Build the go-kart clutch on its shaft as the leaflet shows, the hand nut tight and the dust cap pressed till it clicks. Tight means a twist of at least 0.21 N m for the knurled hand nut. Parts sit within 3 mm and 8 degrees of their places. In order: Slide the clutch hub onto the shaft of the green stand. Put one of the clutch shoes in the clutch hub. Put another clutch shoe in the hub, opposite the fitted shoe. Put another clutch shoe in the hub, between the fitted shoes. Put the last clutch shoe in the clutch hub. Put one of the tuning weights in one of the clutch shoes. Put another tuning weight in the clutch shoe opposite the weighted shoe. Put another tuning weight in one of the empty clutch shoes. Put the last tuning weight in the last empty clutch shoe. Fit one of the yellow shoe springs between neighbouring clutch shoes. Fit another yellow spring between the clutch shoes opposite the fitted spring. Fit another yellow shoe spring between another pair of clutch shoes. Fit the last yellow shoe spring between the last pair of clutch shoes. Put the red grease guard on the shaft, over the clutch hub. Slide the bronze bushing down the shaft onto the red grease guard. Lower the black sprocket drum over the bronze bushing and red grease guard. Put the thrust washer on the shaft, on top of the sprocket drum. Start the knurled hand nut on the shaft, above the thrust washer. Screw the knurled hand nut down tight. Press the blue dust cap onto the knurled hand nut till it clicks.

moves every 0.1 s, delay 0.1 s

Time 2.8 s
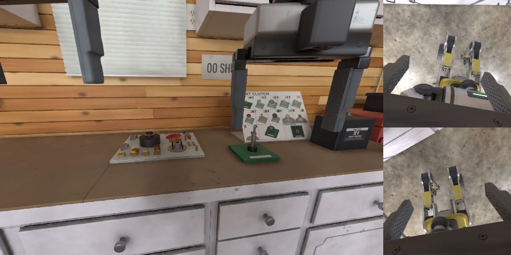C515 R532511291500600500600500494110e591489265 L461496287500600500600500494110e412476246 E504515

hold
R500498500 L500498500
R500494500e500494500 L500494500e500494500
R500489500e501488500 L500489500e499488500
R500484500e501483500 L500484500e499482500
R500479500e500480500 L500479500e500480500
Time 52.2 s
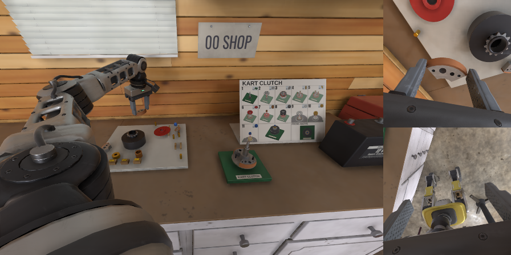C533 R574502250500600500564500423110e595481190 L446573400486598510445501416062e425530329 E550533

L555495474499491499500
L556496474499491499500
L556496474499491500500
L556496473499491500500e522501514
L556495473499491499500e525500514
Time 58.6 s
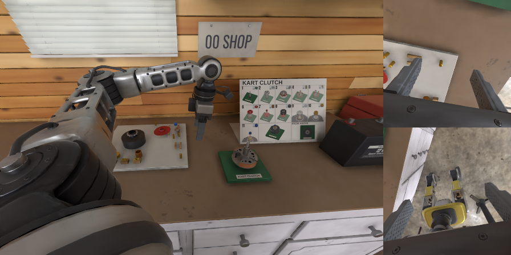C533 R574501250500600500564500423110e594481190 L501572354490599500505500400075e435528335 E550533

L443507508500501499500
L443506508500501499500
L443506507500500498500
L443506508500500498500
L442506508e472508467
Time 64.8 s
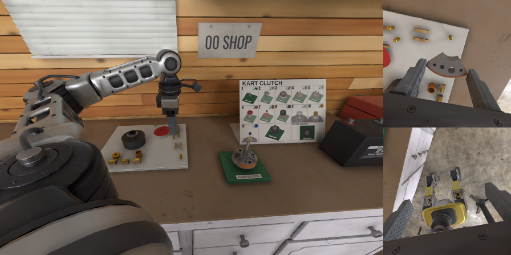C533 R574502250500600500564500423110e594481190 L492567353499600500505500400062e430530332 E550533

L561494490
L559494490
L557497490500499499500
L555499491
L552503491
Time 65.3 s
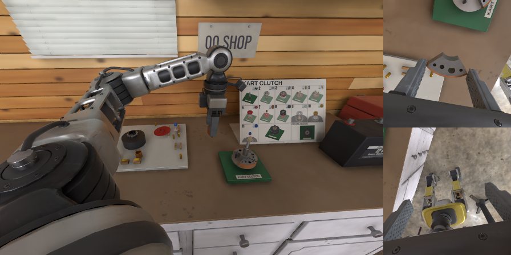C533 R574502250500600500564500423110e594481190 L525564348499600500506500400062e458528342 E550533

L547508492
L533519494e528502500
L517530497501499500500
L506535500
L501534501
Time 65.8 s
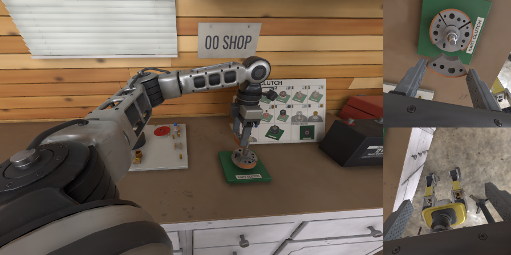C533 R574502250500600500564500423110e594481190 L543574345499600500507500400062e472531342 E550533

L499527500
L499518500
L500509500
hold
hold
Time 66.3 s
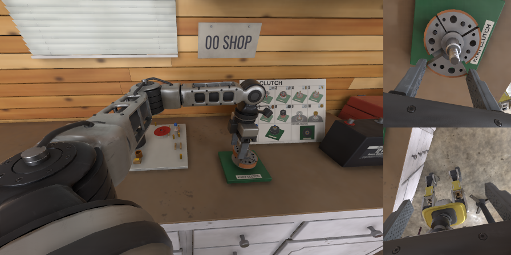C533 R574502250500600500564500423110e595481190 L543585345499600500507500400062e471534342 E550533

hold
L499501500
L499503500
L500505500
L501504500
L501504499
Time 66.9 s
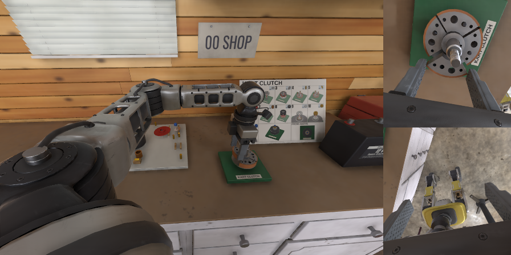C533 R574502250500600500564500423110e594481190 L543587345499600500507500400062e471535342 E550533

L500504499
L500506500
L500508500
L500508500
L500506500
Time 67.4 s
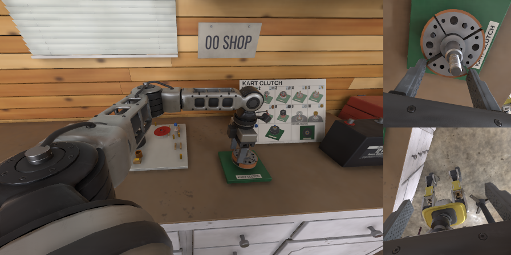C533 R574502250500600500564500423110e594481190 L543591345499600500507500400062e471537342 E550533

L500503500
L500501500
hold
hold
L500500500499500500510
L500500500499500500505
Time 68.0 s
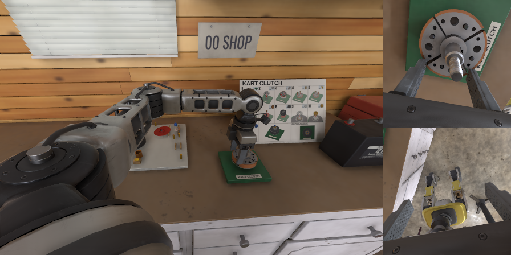C533 R574502250500600500564500423110e595481190 L543592345499600500507500400072e471537342 E550533

hold
hold
L500499500
L500493500
L500485500
L500473500
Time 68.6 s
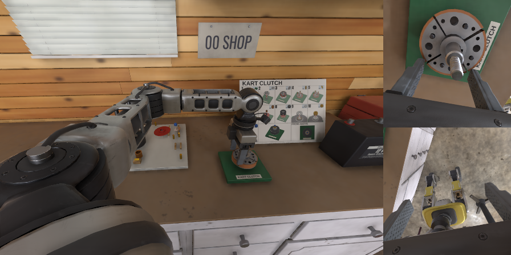C533 R574502250500600500564500423110e594481190 L543590345499600500507500400067e472536342 E550533

L499463501e499483501
L493458506501497500500
L484460512501492500460
L471475522501486500460
L461490531502481500472
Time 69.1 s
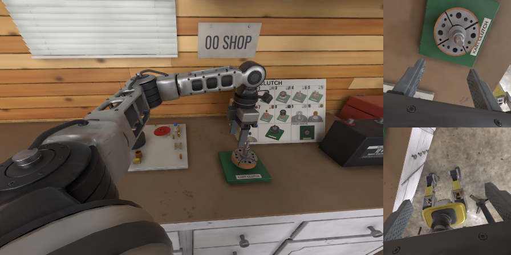C533 R574502250500600500564500423110e594481190 L538570349500600501516501401035e466529343 E550533

L456500535502479500500
L454504536502479499500
L454507536503478499500
L455508536503478500500
L455508536502478499500
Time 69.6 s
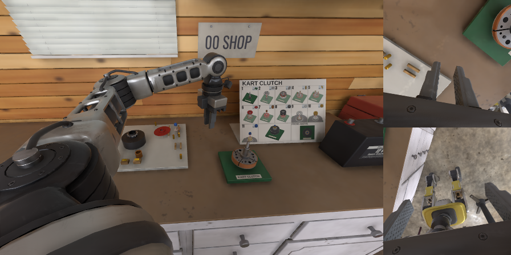C533 R574502250500600500564500423110e595481190 L514571368500600505553504416022e446530339 E550533

L454508536502478499500
L454508535503478499500
L455508535503479499500
L455507536503479498500
L455507536503478498500
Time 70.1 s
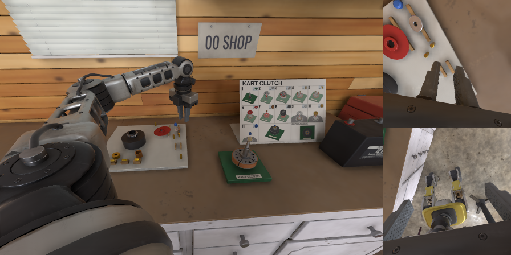C533 R574502250500600500564500423110e595481190 L489575387500600509583505445022e435531335 E550533

L455508536503478498500
L456508535502479498500
L457509533502480498500
Re500500501 L459511532503481498500e505498503
L463513530503483498500
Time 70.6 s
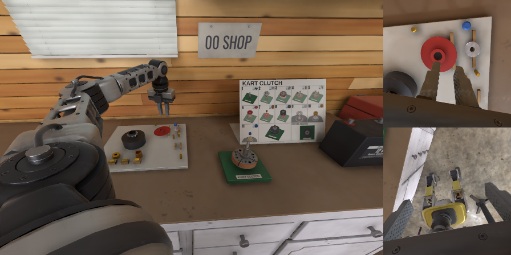C533 R574502250500600500564500423110e595481190 L464580406500599512598503482022e435531334 E550533

L469514526503485498500
L479516517502489499500
L490514510501495499500
L497508504
hold
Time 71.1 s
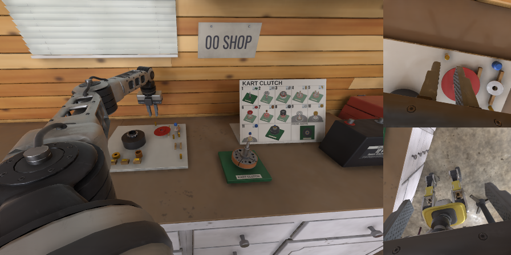C533 R574502250500600500564500423110e595481190 L451588416500599515600500503022e440533337 E550533

hold
L501500500500499500500
hold
hold
L500507502
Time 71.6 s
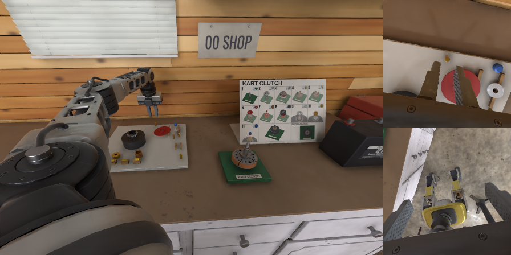C533 R574502250500600500564500423110e595481190 L451588416500599515600500503022e440533337 E550533

L501514503
L501519503
L501520502
L500517501
L500513500
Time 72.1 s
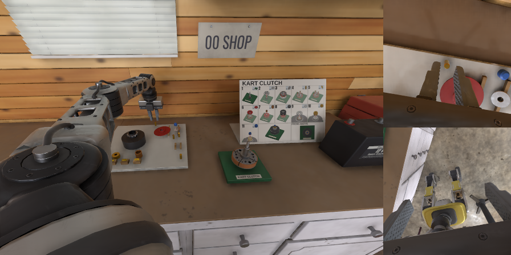C533 R574502250500600500564500423110e595481190 L452596418500599515600500503022e443536338 E550533

L500508500
hold
hold
L500500500500501500478
hold
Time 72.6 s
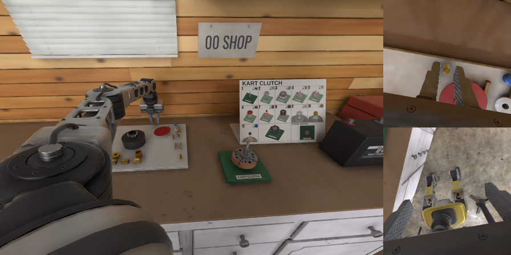C533 R574502250500600500564500423110e595481190 L452599418500599515600500503020e443537338 E550533

hold
hold
L500499500
L500496500
L499492500
L500487500
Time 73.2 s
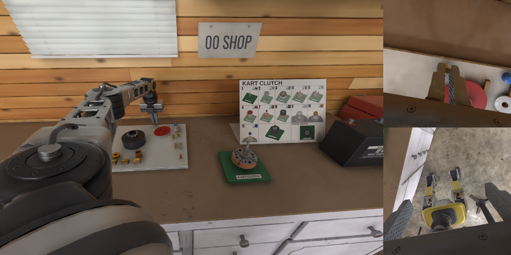C533 R574502250500600500564500423110e595481190 L452597418500599515600500502008e443536338 E550533

L500483500
L500484499
L500488500
L500494500
hold
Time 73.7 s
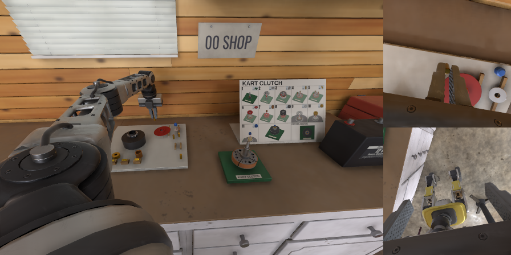C533 R574502250500600500564500423110e595481190 L452590418500599515600500502008e442534338 E550533

L500500500
hold
L500498500
L500491500
L501482499500499501500
L508470494500498500500
L516461488500497500500
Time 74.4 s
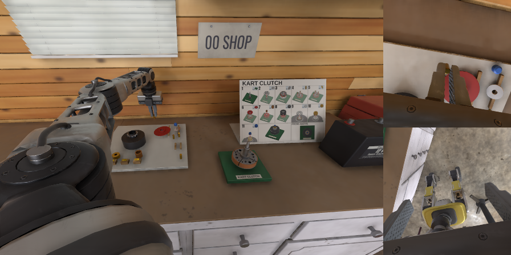C533 R574502250500600500564500423110e595481190 L452585417499599515600500503008e441532337 E550533

L527466478500496500500
L538476470499494500500
L544485465499493500500
Re500500501 L547491463499493500500e495496497
L547495462499492500500
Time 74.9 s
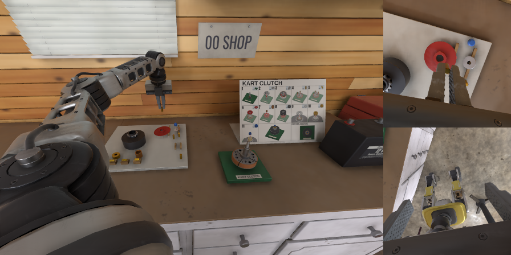C533 R574502250500600500564500423110e595481190 L471570403497599515599500513008e434530334 E550533

L548495463499492499500
L548496463499492499500
L549495462499492500500
L549495462499493500500
L548495462499493500500
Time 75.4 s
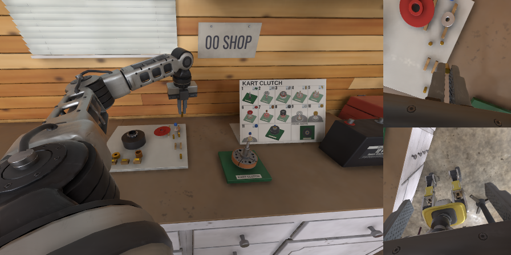C533 R574502250500600500564500423110e595481190 L497567382495599515596501528008e441529337 E550533

L547495463499493499500e528496509
L547495463500492499500e533494509
L547494463500492500500e537495508
L547494463500493500500e539493506
L546495464500493500500e542494504
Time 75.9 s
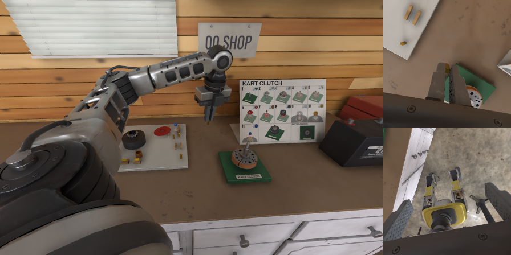C533 R574502250500600500564500423110e595481190 L523564362493599514591500541008e460526342 E550533

L546496464500492500500e543491501
L544498465500493500500e541489498
L541501468500494499500e539487495
L537508471500494499500e536488493
L531514476500495500500
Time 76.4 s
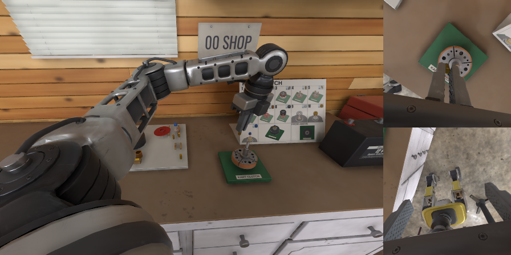C533 R574502250500600500564500423110e595481190 L547563343492599513585500553008e482520340 E550533

L519524485500497500500
L507534495
L500537500
L499535500
L500527500
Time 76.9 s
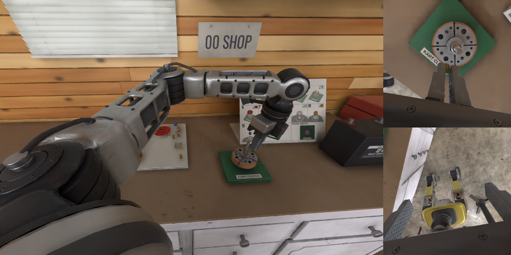C533 R574502250500600500564500423110e595481190 L554579337491599513583501556008e487527340 E550533

L500518500
L500508500
hold
hold
L500502500
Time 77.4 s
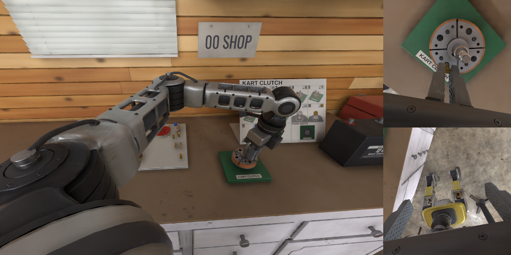C533 R574502250500600500564500423110e595481190 L554586337491599513583500556008e487529340 E550533

L499504500
L499506500
L500506500
L500507500e499500500
L500508500
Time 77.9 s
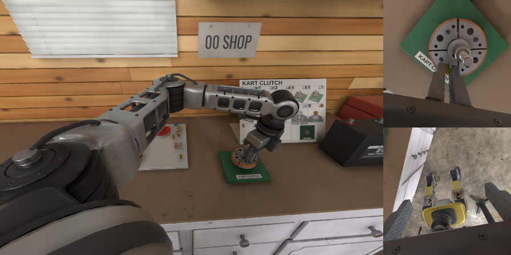C533 R574502250500600500564500423110e595481190 L554589337491599513583500556008e487530340 E550533

L500507500
L500506500
hold
L500501500
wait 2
L500501500500500499510
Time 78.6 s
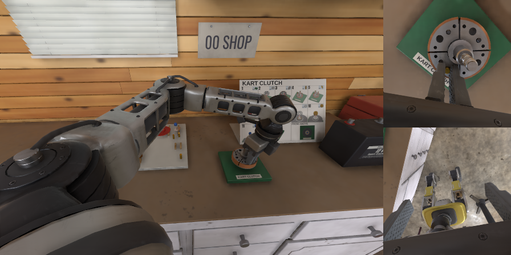C533 R574502250500600500564500423110e595481190 L554591338491599513583500556008e487531340 E550533

L500501500500500499505
hold
hold
L500497500
L500491500
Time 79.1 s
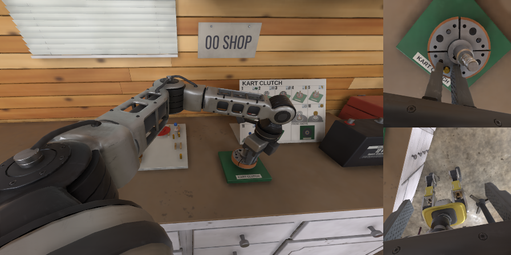C533 R574502250500600500564500423110e595481190 L554591337492599513583500556013e487531340 E550533

L500479500
L500466500
L495459502499500500500
L485459505498500499500e485480502
L470470508496500498508
